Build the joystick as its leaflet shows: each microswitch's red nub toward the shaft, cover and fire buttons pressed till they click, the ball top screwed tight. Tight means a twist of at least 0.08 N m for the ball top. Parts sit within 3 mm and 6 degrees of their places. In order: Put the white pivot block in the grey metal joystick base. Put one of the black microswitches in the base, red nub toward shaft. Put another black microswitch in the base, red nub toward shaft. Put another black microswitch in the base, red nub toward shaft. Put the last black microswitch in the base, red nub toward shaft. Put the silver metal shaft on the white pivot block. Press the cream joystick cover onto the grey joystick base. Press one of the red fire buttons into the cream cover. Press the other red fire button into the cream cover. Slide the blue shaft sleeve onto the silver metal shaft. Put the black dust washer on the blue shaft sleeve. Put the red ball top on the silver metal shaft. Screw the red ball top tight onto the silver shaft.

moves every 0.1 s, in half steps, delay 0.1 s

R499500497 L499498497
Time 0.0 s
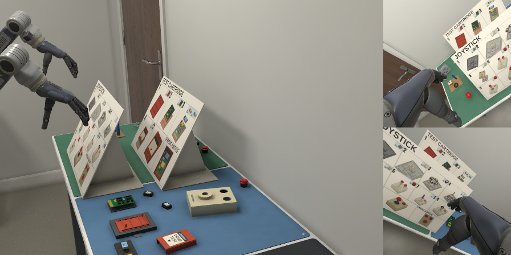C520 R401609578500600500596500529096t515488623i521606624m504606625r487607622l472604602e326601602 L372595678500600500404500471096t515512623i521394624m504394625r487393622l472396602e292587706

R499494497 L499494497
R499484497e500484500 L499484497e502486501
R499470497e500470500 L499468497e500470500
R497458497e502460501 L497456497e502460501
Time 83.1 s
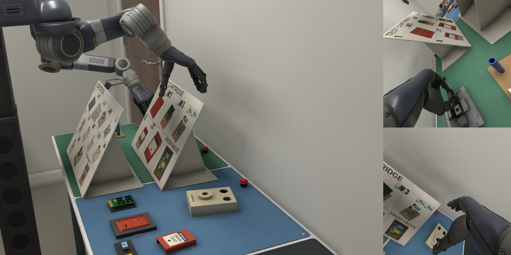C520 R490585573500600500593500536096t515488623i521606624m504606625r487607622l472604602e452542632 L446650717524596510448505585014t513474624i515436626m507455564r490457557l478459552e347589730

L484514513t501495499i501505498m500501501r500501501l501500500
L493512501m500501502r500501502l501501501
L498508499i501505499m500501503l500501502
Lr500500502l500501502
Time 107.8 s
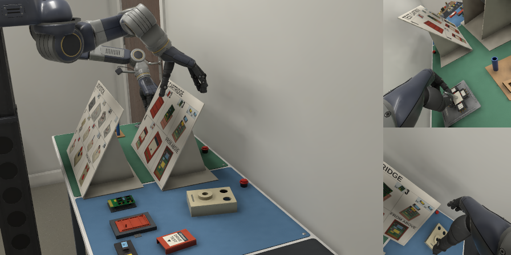C520 R490585573500600500593500536096t515488623i521606624m504606625r487607622l472604602e452542632 L449646724499600499448500585000t515464624i516444625m507455565r490458558l479458552e365580739

L499498497
hold
hold
L499500497t500497499i500503499
Lt499500500i500501500
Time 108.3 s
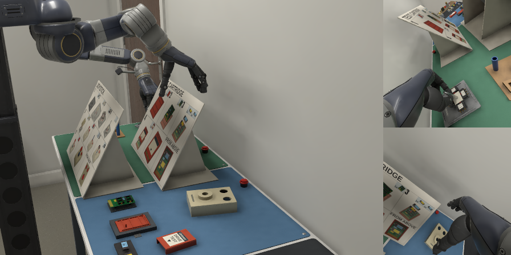C520 R490585573500600500593500536096t515488623i521606624m504606625r487607622l472604602e452542632 L449646723499600499448500585000t515464624i516444625m507455565r490458558l479458552e365580739

Lt500502500i500498500
L499498497t500503500i500497500
L499496497t500504500i499496500
L498490499t500505500i499494500m500500502r500500502l500501502
L498474499i499494500m500502504r500501504l500502503
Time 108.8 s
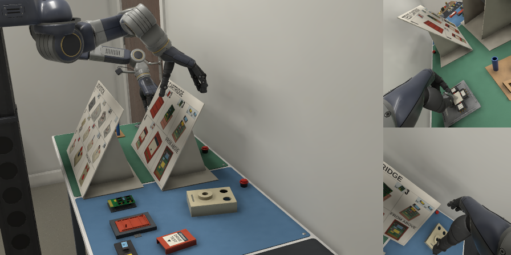C520 R490585573500600500593500536096t515488623i521606624m504606625r487607622l472604602e452542632 L449646723499600499448500585005t515468624i516441625m507455565r490458558l479458552e364580739

L497456497m500501503l500501502e498476510
L498442495m500502505r500500504l501502503e497470512
L499432497t500501500r500499503l501502503e499468513
L501420498i500499500m500501504r500500502e499464513
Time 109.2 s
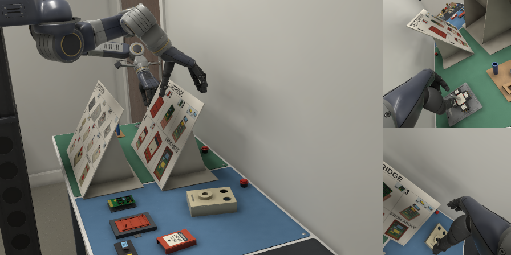C520 R490585573500600500593500536096t515488623i521606624m504606625r487607622l472604602e452542632 L449638723499600499448500585010t515471624i515436625m507456569r490459562l479460555e363576740

L499410497r500500502l500500502e501460513
L499402497m500500502e501454513
L499400497m500499502r500500502e506452513
L499400497r500501501l500500501e506450511
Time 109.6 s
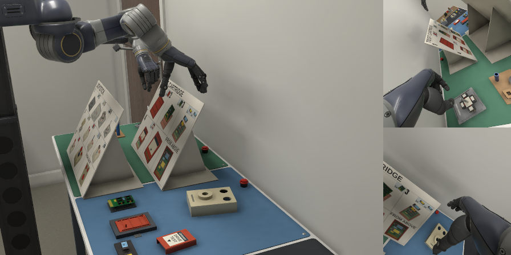C520 R490585573500600500593500536096t515488623i521606624m504606625r487607622l472604602e452542632 L449616724500600500448500585010t515471624i515434625m507458573r490459565l479461558e362564744

L499400497e507450509
L499404497e508452507
L499410497e509454506
L500428496e509462504
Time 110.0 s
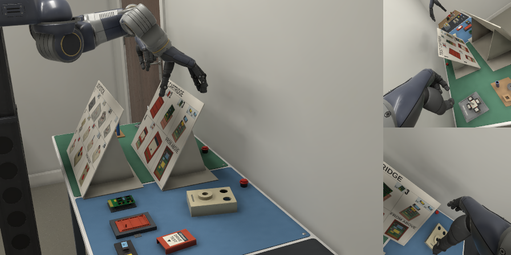C520 R490585573500600500593500536096t515488623i521606624m504606625r487607622l472604602e452542632 L449597724500600500448500585011t515471624i515434625m507457574r490460566l479461559e363556745

L500450496
L499474497
hold
hold
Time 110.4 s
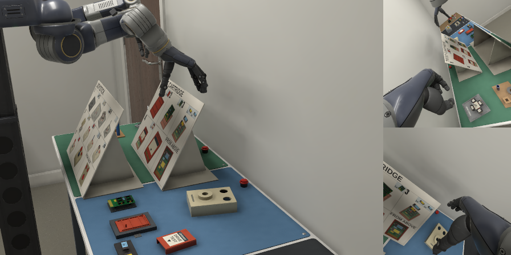C520 R490585573500600500593500536096t515488623i521606624m504606625r487607622l472604602e452542632 L449585723499600499448500585011t515471624i515434625m507457574r490460566l479461559e364550746

L499500497
hold
B500494494
B499483484
L501496492500500500500 B499471472
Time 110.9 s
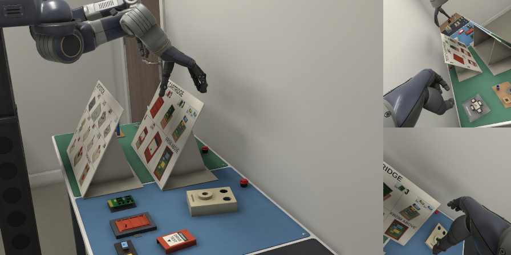C520 R490585571500600499594500535096t515488623i521606624m504606625r487607622l472604602e454542627 L451586722500600499449501586011t515471624i515434625m507457574r490460566l479461559e368550743

B498461462
B497452453
B496445446
B496440441
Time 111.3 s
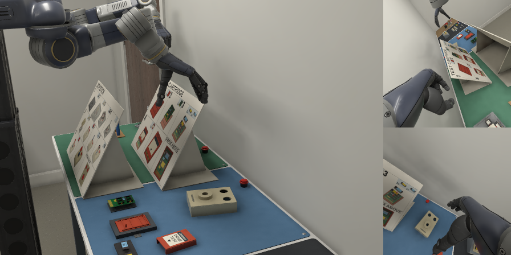C520 R489586537500600500597501523096t515488623i521606624m504606625r487607622l472604602e461542595 L470585691499600499460501592011t515471624i515434625m507457574r490460566l479461559e392550722

B496437439
B495436438
B495438439
B496442442
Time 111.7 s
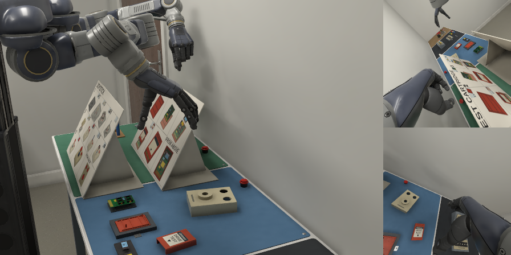C520 R479585489500600500600500504096t515488623i521606624m504606625r487607622l472604602e462542552 L490585644499600499478501598011t515471624i515434625m507457574r490460566l479461559e419550689

B497447448
B497455456
B498465466
B499476476
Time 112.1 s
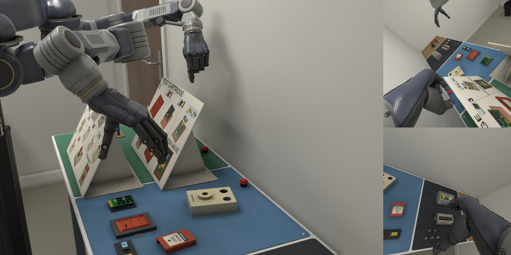C520 R465586451500600500599500489096t515488623i521606624m504606625r487607622l472604602e458542520 L498585603499600500493500600011t515471624i515434625m507457574r490460566l479461559e434550661

B499487487
hold
L499502506
hold
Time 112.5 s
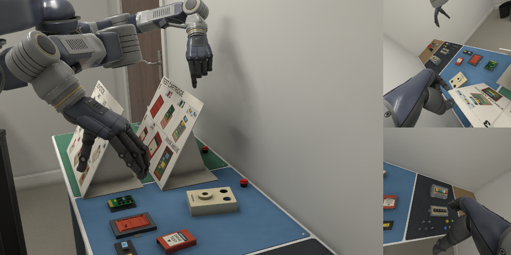C520 R461585444500600500599500486096t515488623i521606624m504606625r487607622l472604602e457542515 L499585595499600500496500600011t515471624i515434625m507457574r490460566l479461559e436550657

hold
hold
hold
hold
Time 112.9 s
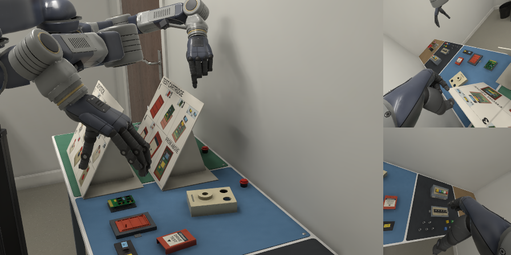C520 R461585444500600500599500486096t515488623i521606624m504606625r487607622l472604602e457542515 L500585595499600499496501600011t515471624i515434625m507457574r490460566l479461559e436550657

hold
hold
hold
hold
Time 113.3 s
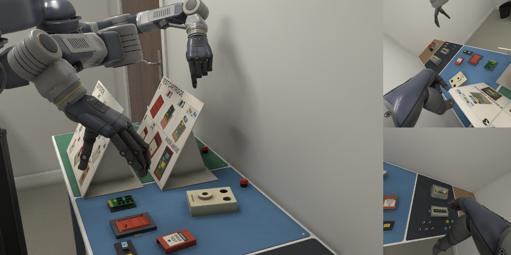C520 R461585445500600500599500486096t515488623i521606624m504606625r487607622l472604602e457542515 L500585596499600499496501600011t515471624i515434625m507457574r490460566l479461559e436550657

hold
hold
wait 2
Lt500501501i500499501
Lt500509502i500490502m499499510
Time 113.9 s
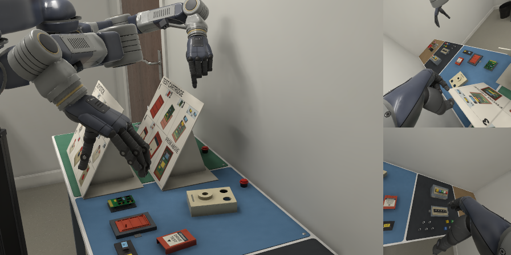C520 R461585445500600500599500486096t515488623i521606624m504606625r487607622l472604602e457542515 L500585595499600499496501600011t515471624i515434625m507457574r490460566l479461559e436550657

Lt500522502i501477502m498490530
Lt500533499i504468499m497460547
Lt501532497i506472497m500441540
Li506482497m502449520
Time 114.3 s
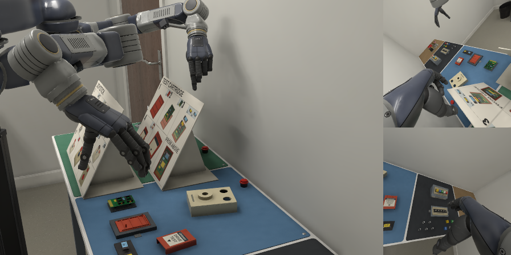C520 R461585445500600500599500486096t515488623i521606624m504606625r487607622l472604602e457542515 L500585595499600499496501600061t514497626i517407627m504436615r490460566l479461559e436550657

Li505492498m502474503
Lm501490499
hold
Li501497499
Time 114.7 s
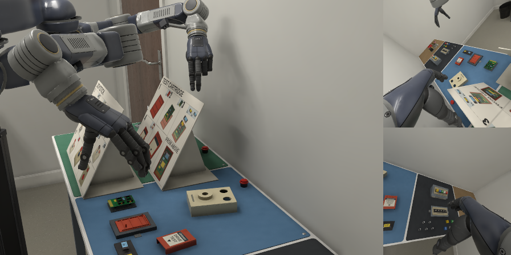C520 R461585445500600500599500486096t515488623i521606624m504606625r487607622l472604602e457542515 L500585595499600499496501600096t515512623i523398626m506395625r490460566l479461559e436550657

hold
hold
hold
L490494489500492500500
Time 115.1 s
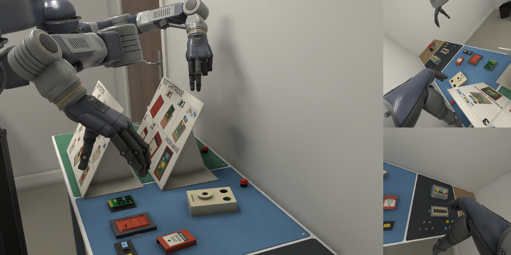C520 R461585445500600500599500486096t515488623i521606624m504606625r487607622l472604602e457542515 L500585595499600499496501600096t516512623i524396625m506394625r490460566l479461559e436550657

L485492478500480500500
L484496470500472500500
L487504463500466498500
L493512461500464498500e487490506
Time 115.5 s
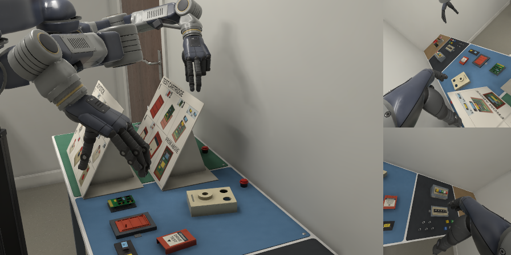C520 R461585445500600500599500486096t515488623i521606624m504606625r487607622l472604602e457542515 L497585591499600499480501598096t516512623i524396625m506394625r490460566l479461559e433550658

L498518458498464500500e494488503
L502524455498464498500e500488500
L502528455500462498500e506486497
L504530457500462498500e511476494
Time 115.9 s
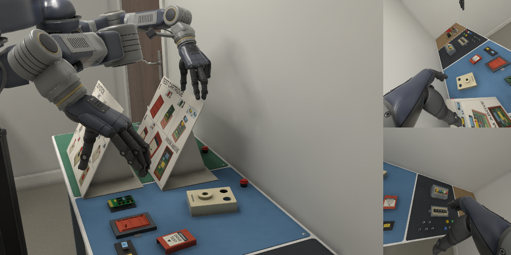C520 R461585445500600500599500486096t515488623i521606624m504606625r487607622l472604602e457542515 L498591580500600499450501587096t516512623i524396625m506394625r490460566l479461559e432546659

L506532457498462498500
L506534457497462496500
L507534459499464496500
L507532463500464498500
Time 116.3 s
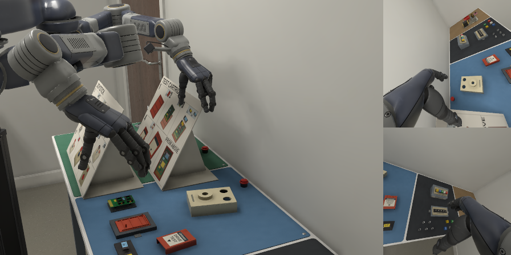C520 R461585444500600500599500486096t515488623i521606624m504606625r487607622l472604602e457542515 L500598571502600498428503569096t516512623i524396625m506394625r490460566l479461559e437540656

L507530465498462498500
L506530469500462498500
L506528471500462498500
L506526473500462498500
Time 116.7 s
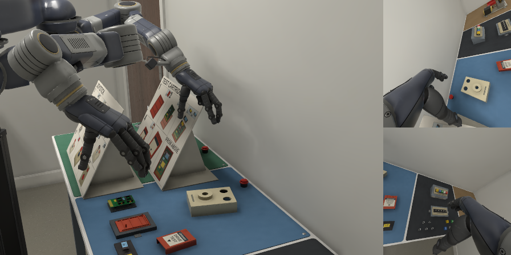C520 R461585444500600500599500486096t515488623i521606624m504606625r487607622l472604602e457542515 L502605564504600498411504546096t516512623i524396625m506394625r490460566l479461559e447541650

L505524475500462500500e551522461
L505524479500462500500e550520455
L505522479500462500500
L506522481502462500500
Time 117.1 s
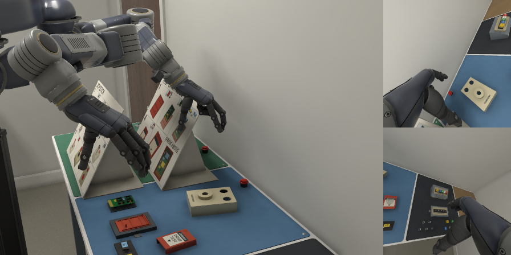C520 R461585444500600500599500486096t515488623i521606624m504606625r487607622l472604602e457542515 L503610560504600499403504522096t516512623i524396625m506394625r490460566l479461559e455545643

L504522481502462500500
L504522481500462500500
L504520483500462500500e536520451
L504520485500464500500e533516445
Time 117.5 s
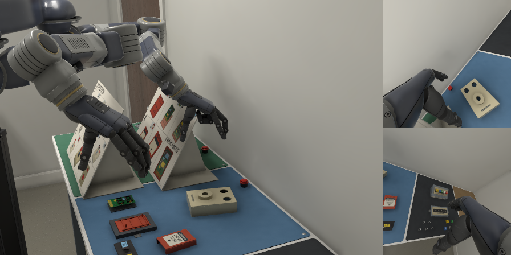C520 R461585444500600500599500486096t515488623i521606624m504606625r487607622l472604602e457542515 L505615556504600500400504493096t516512623i524396625m506394625r490460566l479461559e464551633

L502520484500464500500
L502520486500464502500
L504520485500464502500
L504520487500462500500
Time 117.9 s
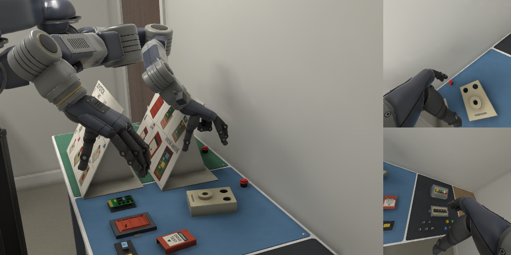C520 R461585444500600500599500486096t515488623i521606624m504606625r487607622l472604602e457542515 L506621552502600501408502462096t516512623i524396625m506394625r490460566l479461559e472558619

L502518488500462500500e517520447
L500518488500464500500
L500520488500464500500
L503520490500462500500
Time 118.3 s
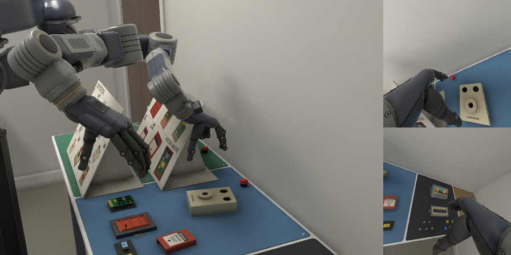C520 R461585444500600500599500486096t515488623i521606624m504606625r487607622l472604602e457542515 L507625550502600501422502437096t516512623i524396625m506394625r490460566l479461559e474563608

L503520490500464500500
L501520490500464502500e504518457
L501520492500464500500e503518459
L501522492500462500500e501520460
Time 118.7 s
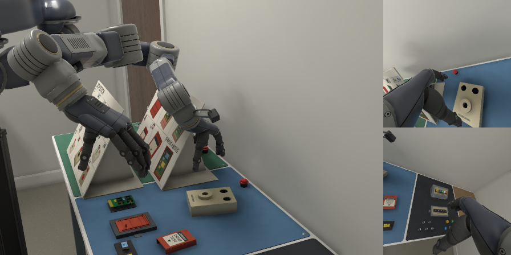C520 R461585444500600500599500486096t515488623i521606624m504606625r487607622l472604602e457542515 L508630548501600502443502418096t516512623i524396625m506394625r490460566l479461559e475568599

L501522492498462500500
L501522492498464500500
L499522492500464500500
L499524494500464500500
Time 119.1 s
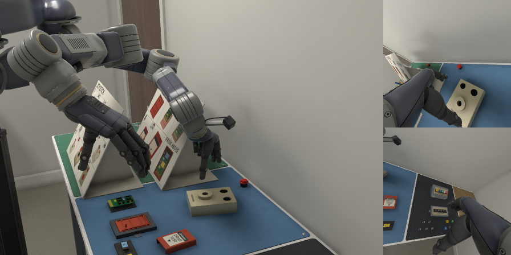C520 R461585444500600500599500486096t515488623i521606624m504606625r487607622l472604602e457542515 L508635546500600501469501405096t516512623i524396625m506394625r490460566l479461559e474573591

L499524496498464498500
L497524496498464498500
L496526499500464500500e494510469
L496524501500468500500e494506473
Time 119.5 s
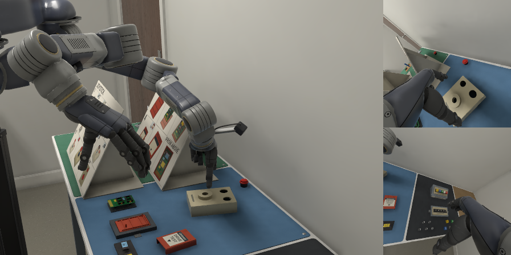C520 R461585444500600500599500486096t515488623i521606624m504606625r487607622l472604602e457542515 L508641545500600500497500400096t516512623i524396625m506394625r490460566l479461559e473577584

L494520501500472500500
L494520503500480500500
L495518505500490500500
L497514504498496500500
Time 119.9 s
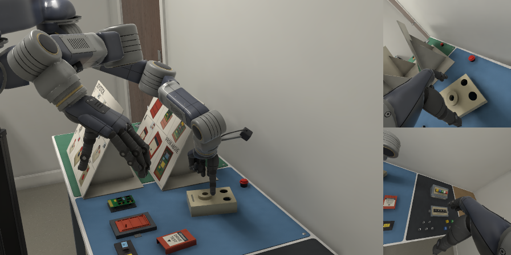C520 R461585444500600500599500486096t515488623i521606624m504606625r487607622l472604602e457542515 L507646545499600501513501401096t516512623i524396625m506394625r490460566l479461559e471579581

L496510503
L496504503
hold
hold
hold
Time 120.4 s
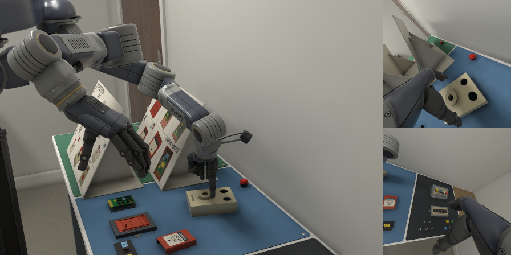C520 R461585444500600500599500486096t515488623i521606624m504606625r487607622l472604602e457542515 L507648545499600500513500401096t516512623i524396625m506394625r490460566l479461559e471580581

hold
L499498504
hold
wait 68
L498514500
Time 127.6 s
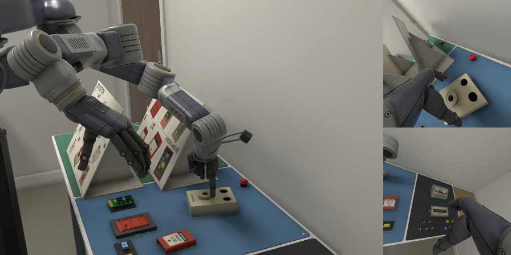C520 R461585444500600500599500486096t515488623i521606624m504606625r487607622l472604602e457542515 L507648546499600500513500401096t516512623i524396625m506394625r490460566l479461559e471580582

L498528498
L498532498
L498530500
L498528500
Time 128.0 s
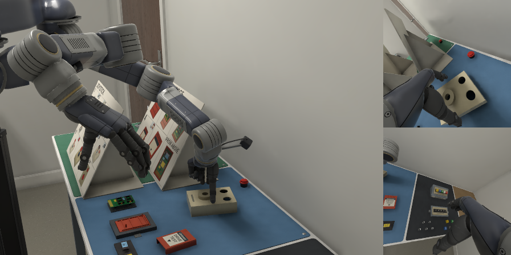C520 R461585444500600500599500486096t515488623i521606624m504606625r487607622l472604602e457542515 L507654545499600500513500401096t516512623i524396625m506394625r490460566l479461559e470582579

L498524500
L496512501
L496502503500500498500
hold
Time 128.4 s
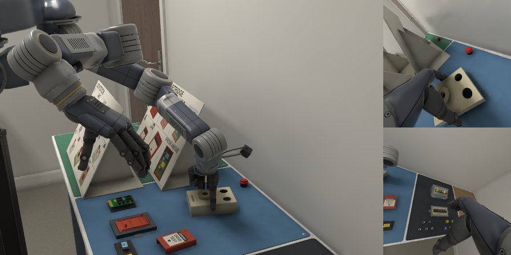C520 R461585444500600500599500486096t515488623i521606624m504606625r487607622l472604602e457542515 L507658545499600500513500401096t516512623i524395625m506394625r490460566l479461559e469584578

Lt499491501i500505500m500505500
Lt499490501i500505500m500506500
Li500505500
L498498500t500499501i500500501m500501501
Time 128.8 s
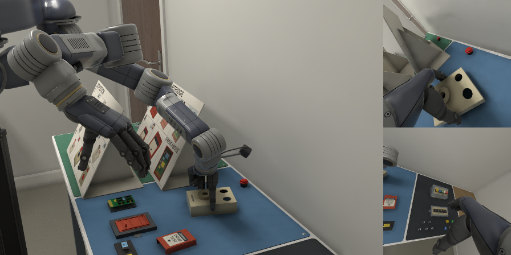C520 R461585444500600500599500486096t515488623i521606624m504606625r487607622l472604602e457542515 L507658546500600500513500401094t515507624i524398625m506398625r490460566l479461559e469584579

Lt500491502i500507502m500505501l500499500
Lt501482502i499512502m500509500r500500497l501499498
Lt501474502i499515502m500512500
Lr500500497l501500497
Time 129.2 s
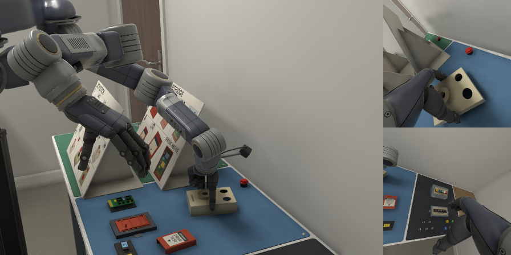C520 R461585444500600500599500486096t515488623i521606624m504606625r487607622l472604602e457542515 L507658546500600500513500401092t515506624i524399625m506399625r490460564l479461558e469584578

Lr500500497
Ll500500498
Lr500500497l500500498
L498496500
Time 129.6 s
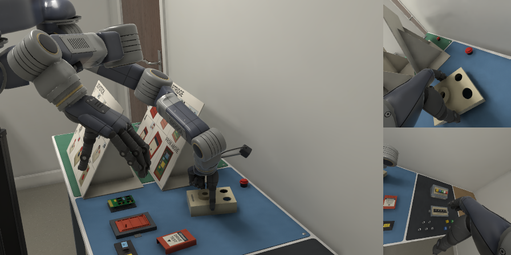C520 R461585444500600500599500486096t515488623i521606624m504606625r487607622l472604602e457542515 L507658545500600500513500401091t515506624i524400625m506399625r491460561l479461556e469584579

L496482501500502500500r500500497l500499498
L494464499500506500500e512484513
L488454500500518500500r499499498l500499498
L480450499500528500500
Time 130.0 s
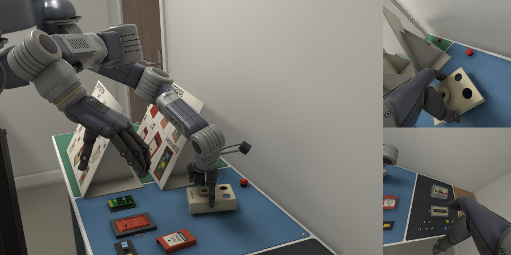C520 R461586444500600500599500486096t515488623i521606624m504606625r487607622l472604602e457542515 L506653545500600500509500400091t515506624i524400625m506399625r491460558l479460553e471581582

L476446499500534500500
L472444502500536500500r500499499l500499499
L473444506502538500500e511474537
L475444507502538502500e515458536
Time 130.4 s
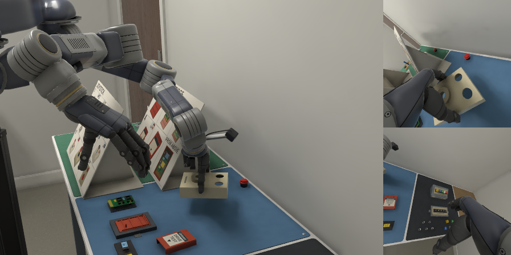C520 R461585444500600500599500486096t515488623i521606624m504606625r487607622l472604602e457542515 L501641545500600499483499402091t515506624i524400625m506399625r490459557l478459552e473577591

L473444510500538502500r500499499e519438534
L474444514500538500500e519424534
L474446518500536500500e515418534
L475446522500536502500e509414535
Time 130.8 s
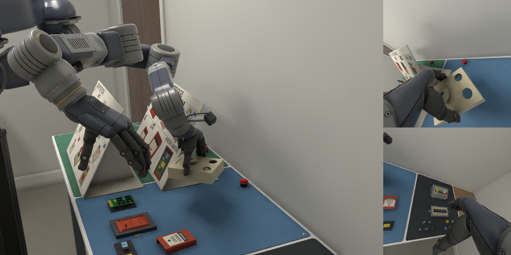C520 R461586444500600500599500486096t515488623i521606624m504606625r487607622l472604602e457542515 L496629548501600500454500411091t515506624i524400625m506399625r490458556l478458551e477562599

L477446523500538502500e503408534
L477448525500538502500e495406537
L480450529500536502500e486424548
L480450533500536500500e479446555
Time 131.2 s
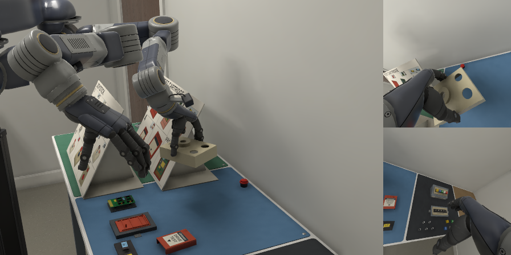C520 R461585444500600500599500486096t515488623i521606624m504606625r487607622l472604602e457542515 L491617553500600500431500428091t515506624i524400625m506399625r490458556l478458551e476542609

L480450535500538500500e471456568
L485452536500538500500e465456569
L485456540500538500500e454458577
L487456542500536500500e447478584
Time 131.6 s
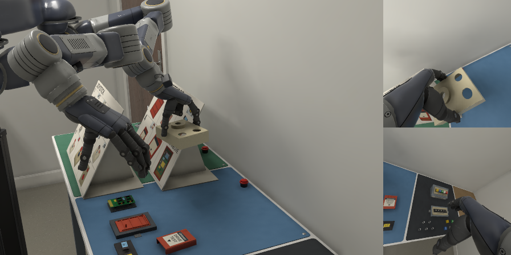C520 R461585444500600500599500486096t515488623i521606624m504606625r487607622l472604602e457542515 L488607561500600500413500451091t515506624i524400625m506399625r490458556l478458551e468532624

L487458542500530502500e445512586
L490458546500524500500e439526589
L490454564500514500500e425528587
L491446582
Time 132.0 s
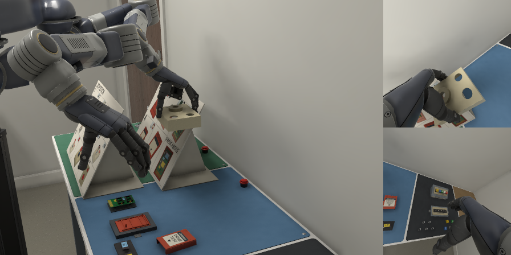C520 R461585444500600500599500486096t515488623i521606624m504606625r487607622l472604602e457542515 L486597572500600500404500471091t515506624i524400625m506399625r490458556l478458551e453536644

L492446592
L493452596500500500500
L495462600e372510557
L499474597e382514540
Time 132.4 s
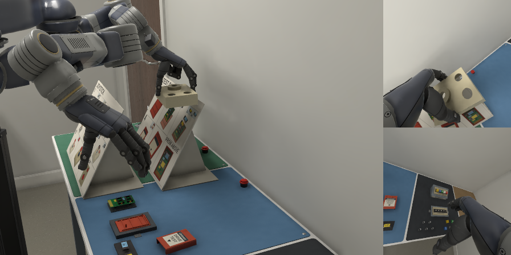C520 R461585445500600500599500486096t515488623i521606624m504606625r487607622l472604602e457542515 L485587590499600500404500471091t515506624i524400625m506399625r490458556l478458551e434536657

L498492577e410518524
L497506551
L497506523
L499502504
